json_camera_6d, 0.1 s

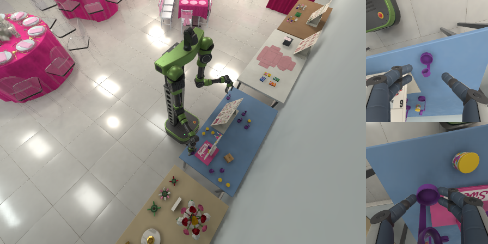R 108 344 1712, 16 54 83, 65 -69 32, 40, tips 0 -28 145, 12 29 146, -12 29 146. L 614 -412 2032, 14 64 76, 83 -50 27, 58, tips 0 38 146, 12 -37 146, -12 -37 146. Base. Camera 1746, 2 -45 -89
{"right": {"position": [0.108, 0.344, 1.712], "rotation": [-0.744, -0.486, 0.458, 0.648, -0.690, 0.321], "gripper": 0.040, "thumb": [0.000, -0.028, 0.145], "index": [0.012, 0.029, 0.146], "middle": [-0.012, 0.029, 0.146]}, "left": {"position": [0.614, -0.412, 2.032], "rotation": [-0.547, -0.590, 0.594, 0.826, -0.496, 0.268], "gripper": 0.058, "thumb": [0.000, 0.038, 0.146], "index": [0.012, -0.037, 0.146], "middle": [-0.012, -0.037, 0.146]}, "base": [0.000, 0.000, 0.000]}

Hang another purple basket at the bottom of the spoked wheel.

{"right": {"position": [0.151, 0.331, 1.694], "rotation": [-0.893, -0.296, 0.339, 0.414, -0.836, 0.361], "gripper": 0.025, "thumb": [0.000, -0.018, 0.142], "index": [0.012, 0.020, 0.144], "middle": [-0.012, 0.020, 0.144]}, "left": {"position": [0.614, -0.412, 2.032], "rotation": [-0.547, -0.590, 0.594, 0.826, -0.495, 0.269], "gripper": 0.059, "thumb": [0.000, 0.038, 0.146], "index": [0.012, -0.037, 0.146], "middle": [-0.012, -0.037, 0.147]}, "base": [0.000, 0.000, 0.000]}
